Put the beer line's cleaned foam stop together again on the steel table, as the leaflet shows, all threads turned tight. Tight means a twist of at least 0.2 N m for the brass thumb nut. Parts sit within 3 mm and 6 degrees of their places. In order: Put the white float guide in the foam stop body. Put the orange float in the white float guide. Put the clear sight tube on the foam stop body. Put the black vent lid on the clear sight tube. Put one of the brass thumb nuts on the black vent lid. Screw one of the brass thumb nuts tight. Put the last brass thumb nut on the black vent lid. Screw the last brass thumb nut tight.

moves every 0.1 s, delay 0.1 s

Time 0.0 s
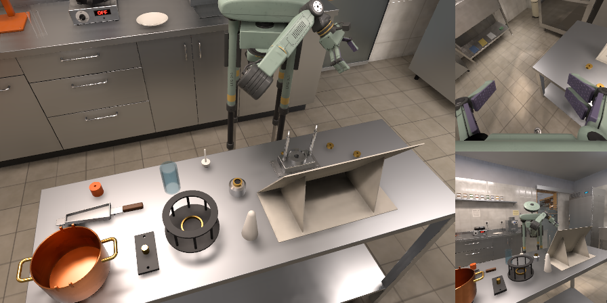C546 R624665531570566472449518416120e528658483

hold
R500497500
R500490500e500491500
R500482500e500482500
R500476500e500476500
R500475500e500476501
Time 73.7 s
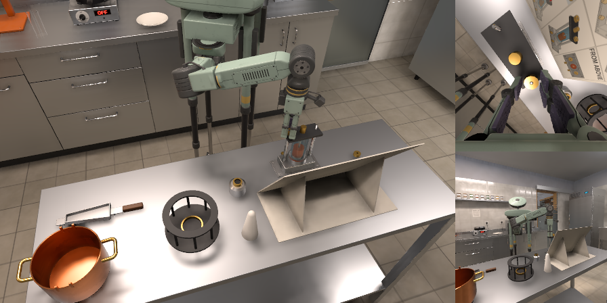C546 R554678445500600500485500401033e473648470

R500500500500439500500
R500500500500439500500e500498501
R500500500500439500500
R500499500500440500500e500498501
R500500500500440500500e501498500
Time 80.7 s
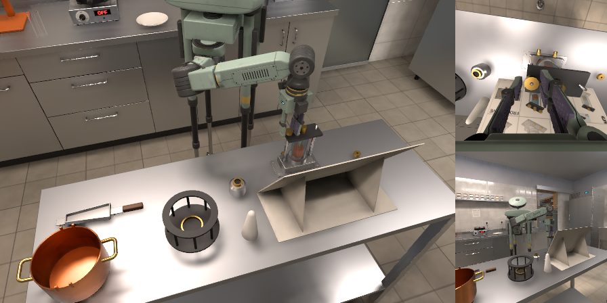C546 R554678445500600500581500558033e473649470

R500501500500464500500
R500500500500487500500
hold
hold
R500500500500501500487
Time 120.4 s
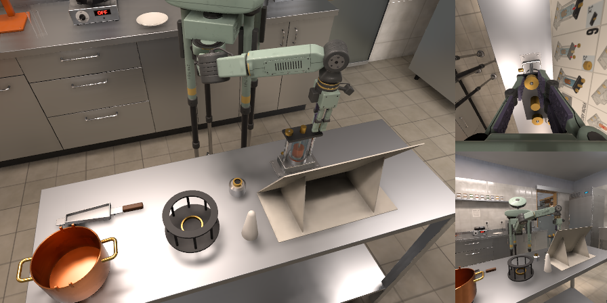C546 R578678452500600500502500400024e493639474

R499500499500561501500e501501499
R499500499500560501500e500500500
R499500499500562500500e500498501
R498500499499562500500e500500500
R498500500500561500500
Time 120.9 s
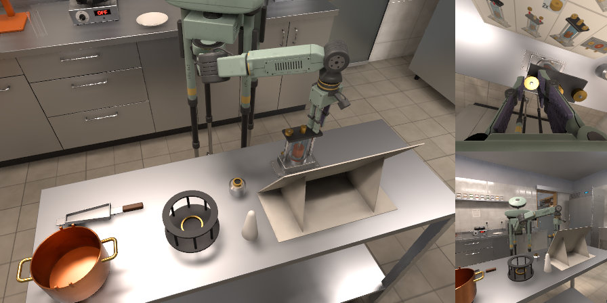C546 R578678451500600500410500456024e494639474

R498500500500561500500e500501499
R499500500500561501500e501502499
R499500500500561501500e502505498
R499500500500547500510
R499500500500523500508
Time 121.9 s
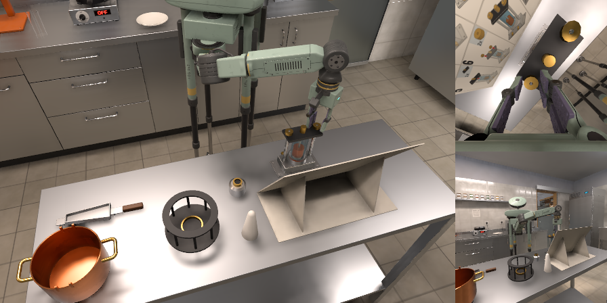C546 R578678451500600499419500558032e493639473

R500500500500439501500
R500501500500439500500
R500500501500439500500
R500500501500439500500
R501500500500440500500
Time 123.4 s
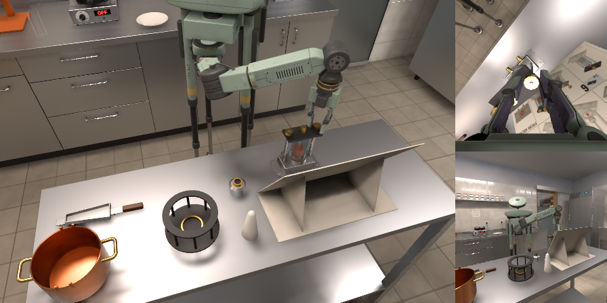C546 R578678451500600500592500461032e496649469

R500500500500440500500e500500500
R500501500500439500500e499497501
R500500500500440500500
R500500500500439500500
R500500500500453500500
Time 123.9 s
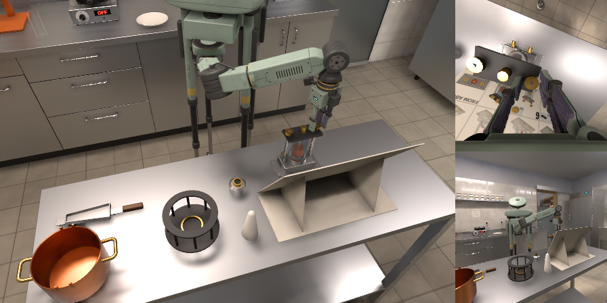C546 R578678451500600500575500566032e496649469

R500500500500477500500
hold
hold
R500500500500500500487
hold
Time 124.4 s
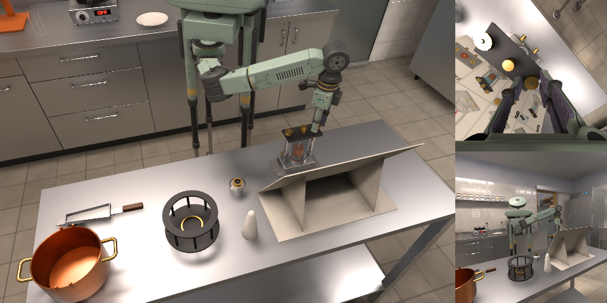C546 R578678451500600500551500586032e496651469

hold
hold
hold
hold
R500500500500504500492
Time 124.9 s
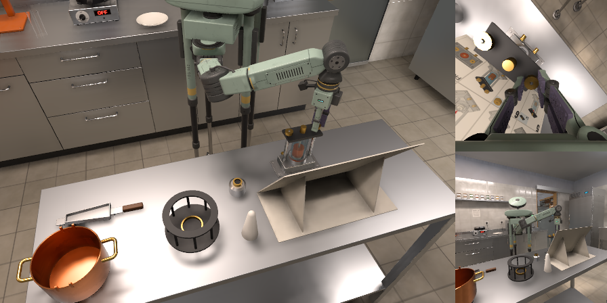C546 R578678451500600500551500586025e496651469

R500500500500525500500
R500500500500548500500
R500500500500559500500
R500500500500561500504
R500500500500560500500
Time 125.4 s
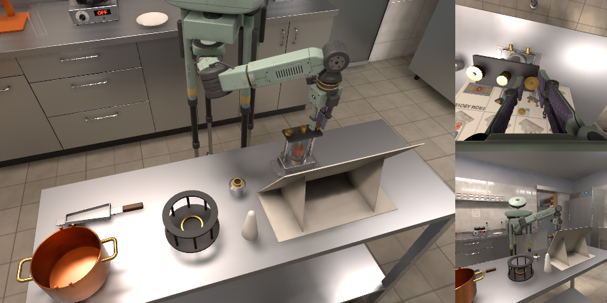C546 R578678452500600500594500534024e495648469

R500500499500561500500
R500500499499560500500
R500500499499560500500
R500500499500560500500
R500500499500561500500
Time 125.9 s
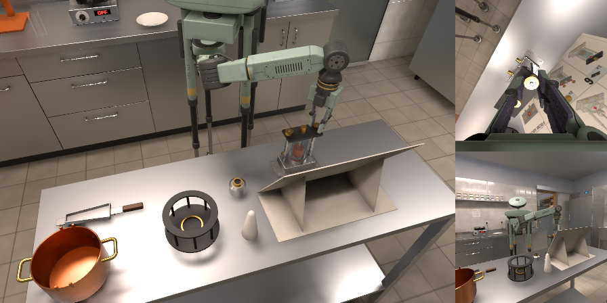C546 R578678452500600500572500430024e494642472

R500500499500561500500e499493503
R499500499499561500500e501496501
R499500499499562500500e500498501
R499500499500562500500e500500500
R499500499500561500500
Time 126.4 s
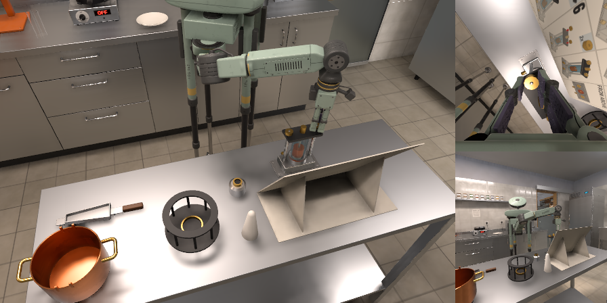C546 R578678452500600500468500405024e493639473

R499500499500560500500e500501499
R499500499500560500500
R499500499500561501500e501502499
R499500499500562501500
R499500500500561500500e500501500
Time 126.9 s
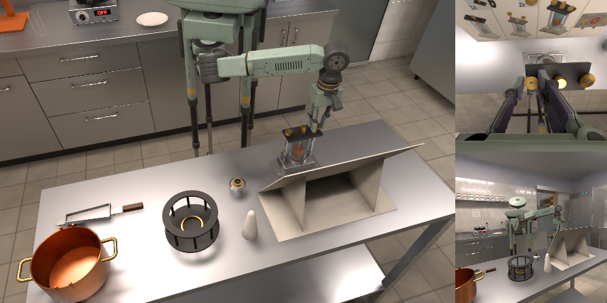C546 R578678451500600500401500488024e493639474

R498500500500561500500e500502499
R498500500500558500510
R499500500500536501508
R499500500500513501500
R500500500500502500500
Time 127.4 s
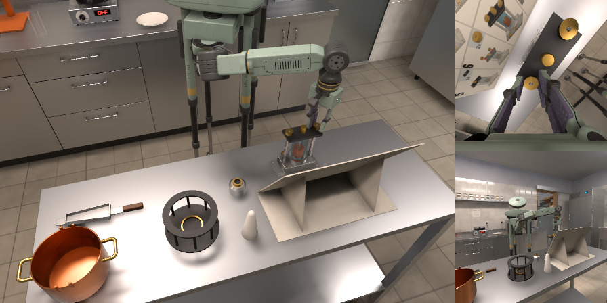C546 R578678451500600500427500569031e493637474

R500500500500496500500
R500500500500475500500
R500500500500452500500
R500501500500440500500
R500500500500438500500
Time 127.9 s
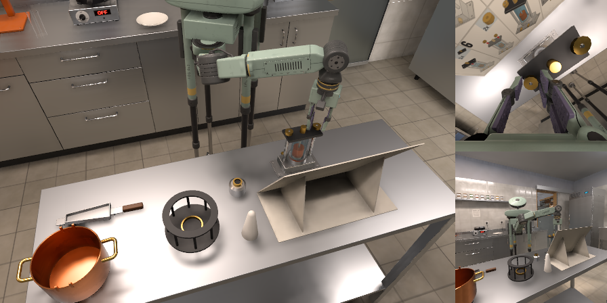C546 R578678451500600500404500529033e493639473

R500500500500440500500
R500500500500439501500
R500500501500439501500
R500500501500439500500e504514494
R500500500500440500500
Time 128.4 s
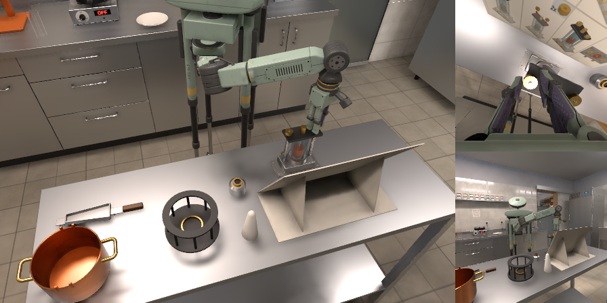C546 R578678451500600500432499426033e495645471

R500501499500439500500
R500500500500438501500e500498501
R500500500500439501500
R500499500500440500500
R500501500501440500500e499498501
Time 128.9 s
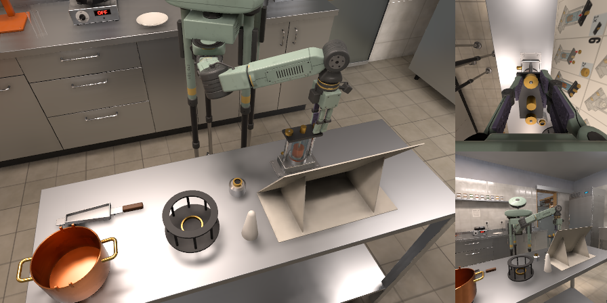C546 R578678451500600499537500407033e496649469

R500500500500439500500
R500499500500438500500
R500500500500440501500e501499500
R500501500500438501500e499496501
R500500500500439500500
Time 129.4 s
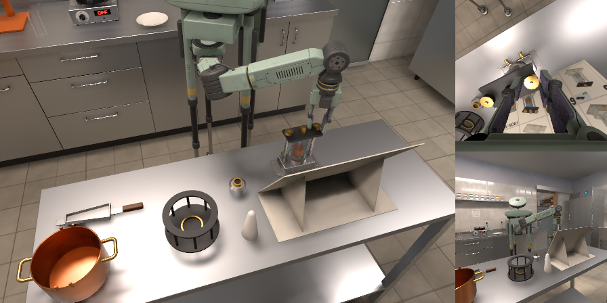C546 R578678451500600500600500505033e496648469

R500500500501439500500e500501500
R500500500500439500500e500497501
R500499500500443500500
R500500500500463500500
R500501500500486500500
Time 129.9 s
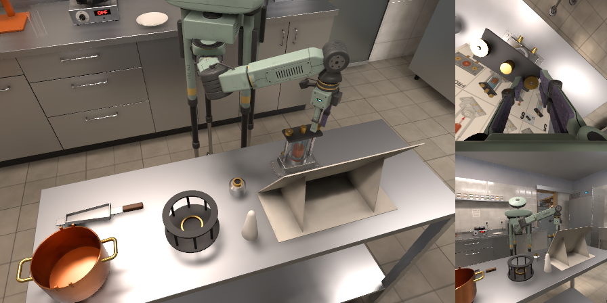C546 R578678451500600500552500585033e496650469

hold
hold
R500500500500500500487
hold
hold
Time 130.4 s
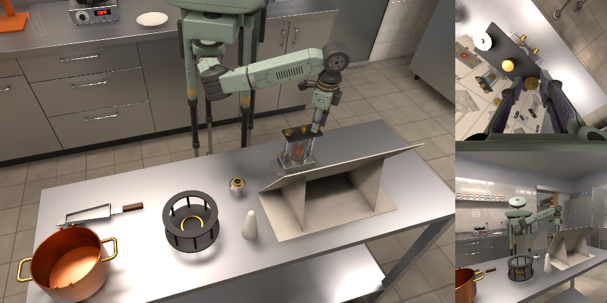C546 R578678451500600500550500587031e496650469

hold
hold
hold
R500500500500505500492
R500500500500525500500
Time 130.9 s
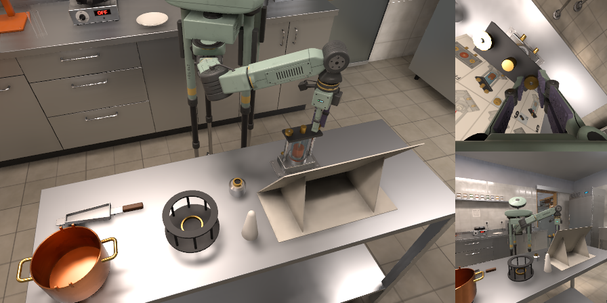C546 R578678451500600500552500585025e496650469

R500500500500547500500
R500500500500558500500
R500500500500561500504
R500500500500562500500
R500500500500560500500
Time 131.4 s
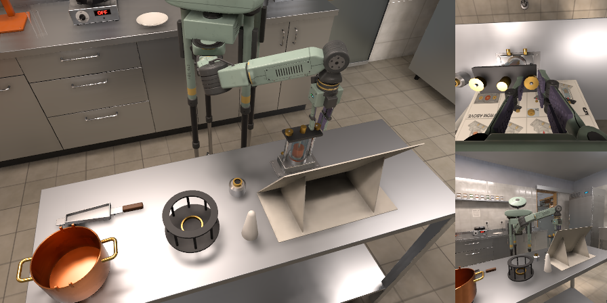C546 R578678452500600500599500512024e495646470

R500500499500560500500
R500500499500561500500e497485507
R500500499499560500500
R500500499499561500500e499495502
R500500499500561500500
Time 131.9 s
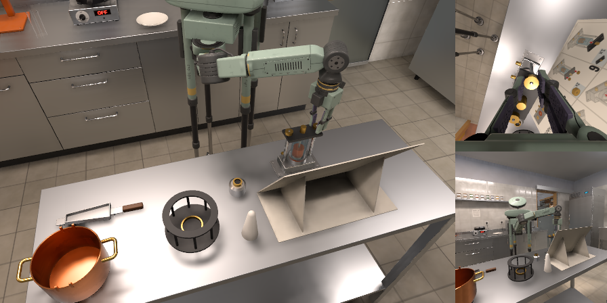C546 R578678452500600500555500417024e493639473

R500500499500562500500e500502499
R499500499499562500500
R499500499499561500500e500502499
R499500499499561500500e501502499
R499500499500561500500e501498501
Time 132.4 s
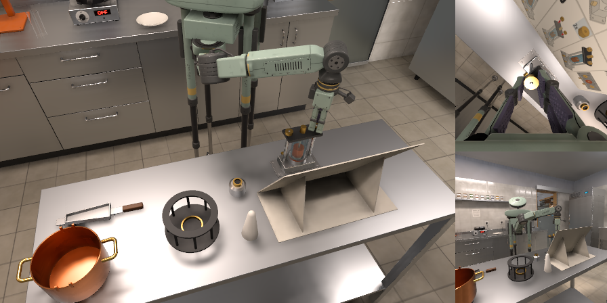C546 R578678452500600500449500414024e493639473

R499500499500561500500e500500500
R499500499500560500500
R499500499500562500500e501501499
R499500499500561500500
R499500499500562500500e500502499
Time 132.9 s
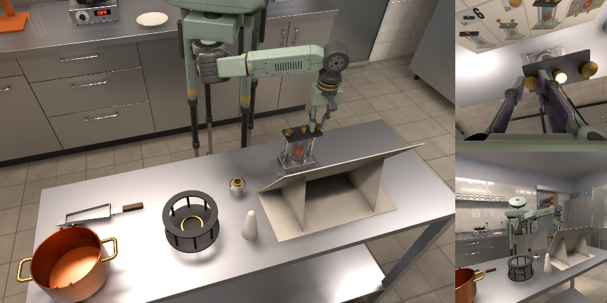C546 R578678451500600500401500510024e493639474

R499500500500556501510e501503499
R499500500500535501508
R499500500500513500500
hold
R500500500500496500500
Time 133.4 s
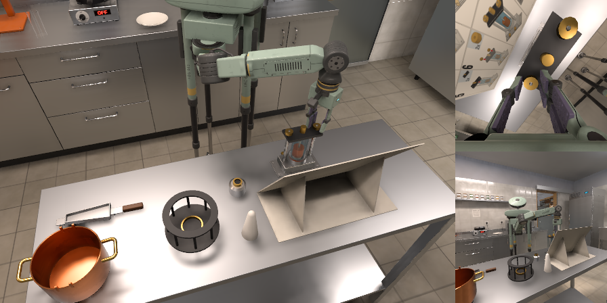C546 R578678451500600500427500569032e493639474

R500500500500477500500
R500500500500457500500
R500500500500447500500
R500500500500445500500
R500500501500446501500
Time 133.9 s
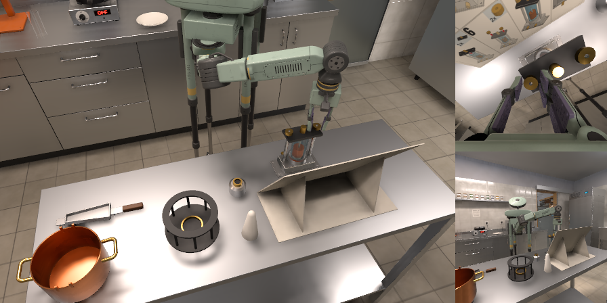C546 R578678451500600500401500514032e494642472

R500500500500445500500
R501500500500445500500
R500500500500444500500
R500500500500446500500
R500501500500446500500
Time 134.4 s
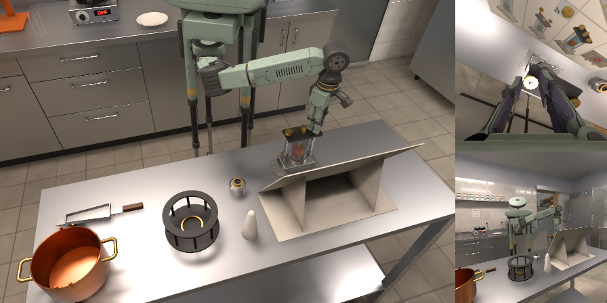C546 R578678451500600500436500423032e495647470

R500500500500445500500e501502499
R500500500500445501500
R500500500500445500500
R500501500500449500500e499500500
R500500500500468500500
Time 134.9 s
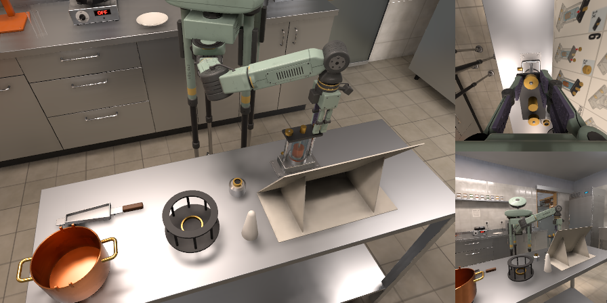C546 R578678451500600500531500405032e496650469

R500499500500489500500
R500500500
hold
R500500500500500500481
hold
R500500500
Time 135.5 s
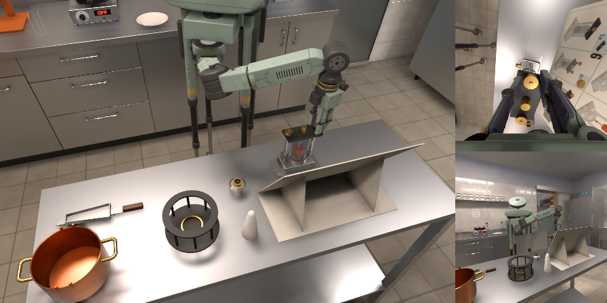C546 R578678451500600500548500412032e496649469

hold
hold
hold
R500500500500504500500
R500500500500522500500
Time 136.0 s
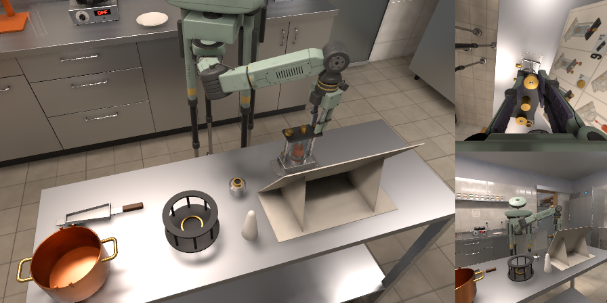C546 R578678451500600500548500412025e496649469

R499500499500541500500
R499500499500551500500
R499500500500552500500
R499500500500552500500
R499500500500550500500
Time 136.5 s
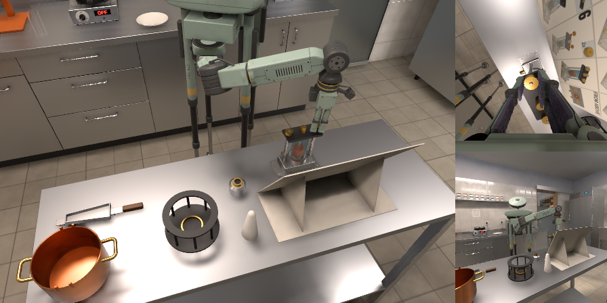C546 R578678451500600500472500404024e494644471

R499500500500540501500
R499500500500527501500
R499500500500520500500
R499500500500518500500
R499500500500514500500
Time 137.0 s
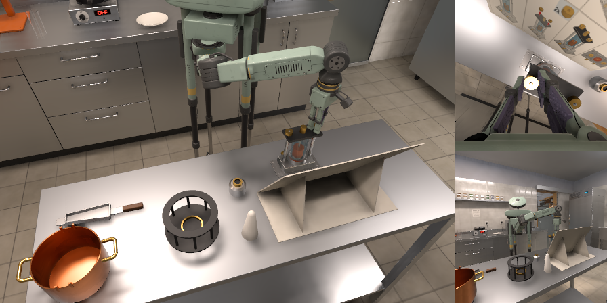C546 R578678451500600500426500433024e494642472

R499500500500509501500
R500500500500499500500
hold
hold
hold
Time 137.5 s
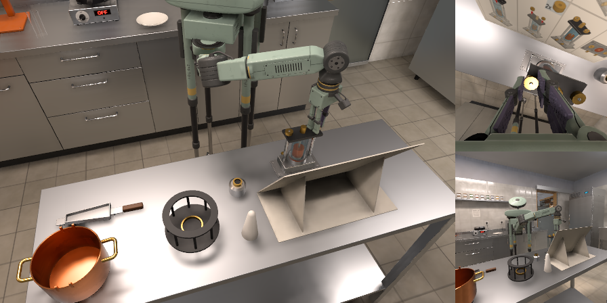C546 R578678451500600500419500441024e494641472

hold
R500500500500505500500
R500500500500511500500
R500500500500513500500
R499500500500511500500
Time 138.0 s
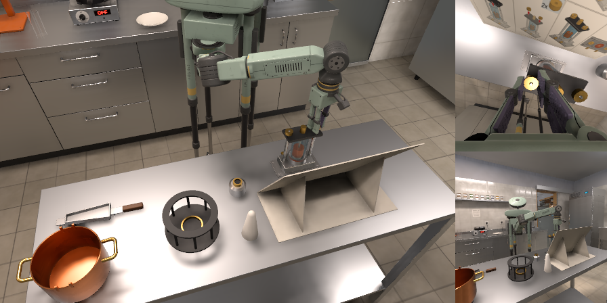C546 R578678451500600500415500448024e494641473

R499500500500507500500
hold
hold
R500500501500502500514
hold
hold
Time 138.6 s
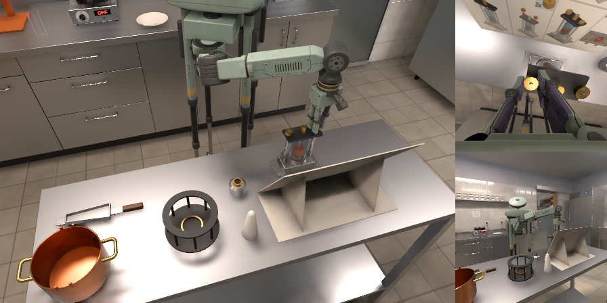C546 R578678451500600500411500455025e493640473

hold
hold
hold
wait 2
R500487499
R500475500499499498505
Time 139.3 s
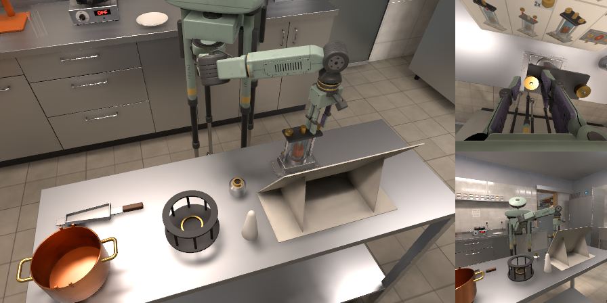C546 R578678451500600500410500456038e493640473

R500472504495499493500e488495502
R498477508492499488514e474502497
R496483512490498485500e464504497
R495487517490497484516e462508496
R495490520490497485500e466516494
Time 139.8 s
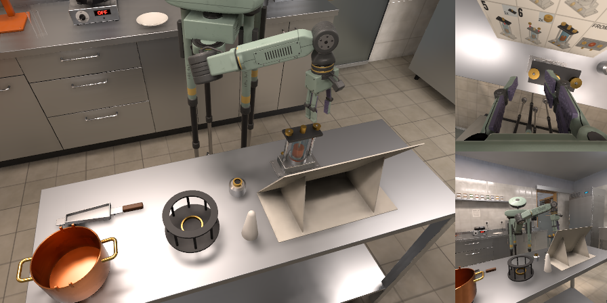C546 R578666454516598489412509453053e484638473

R494491523490497485527e469521493
R491491531492496489500e475514497
R488490540495495494532
R488491542498495498500
R489492538499496501500
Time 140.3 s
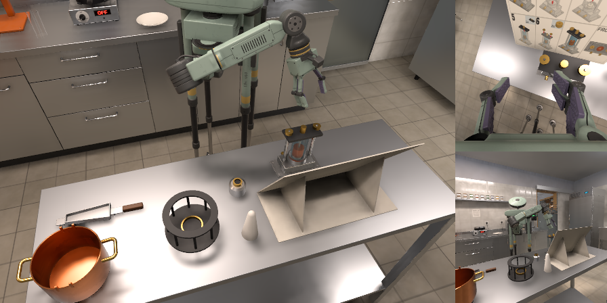C546 R573661470538589476419520445084e469644472

R491493530
R493494522500498501500
R497497511
hold
hold
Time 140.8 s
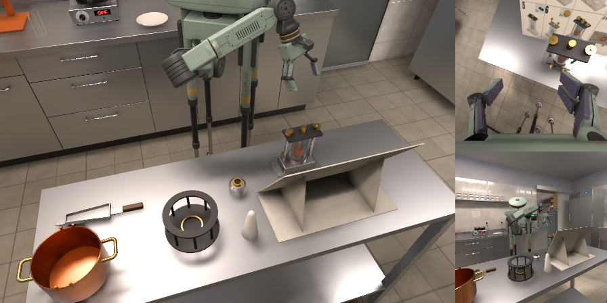C546 R569657484539589476421519441100e467641474

hold
hold
hold
hold
hold
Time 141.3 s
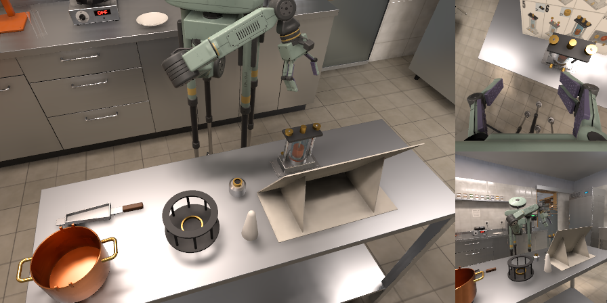C546 R569657484539589476421519441100e467641474

hold
hold
hold
hold
hold
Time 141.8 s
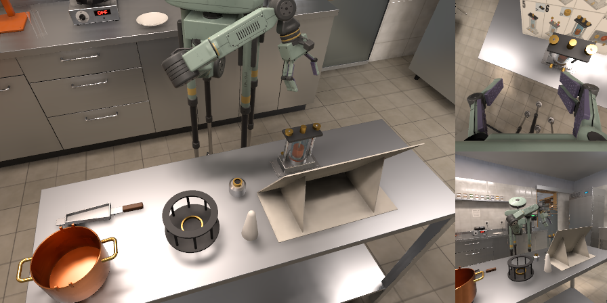C546 R569657484539589476421519441100e467641474

done
